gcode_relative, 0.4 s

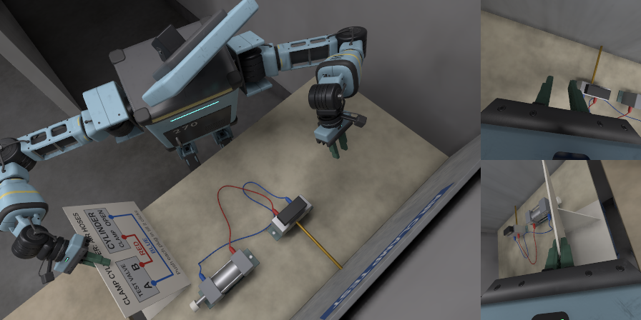R 440 -442 237, 48 55 -68, 24 -83 -50, 3. L 449 361 315, 45 16 -88, 34 -94 0, 30. Base. Camera 724 -31 1134, -42 11 -90, 41 91 -8

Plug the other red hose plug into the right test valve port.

T1 G91 G1 X2.6 Y-37.3 Z0.0 A0.0 B0.0 C-1.5 S0.5
M100 (base) -15.8 23.4 1.7
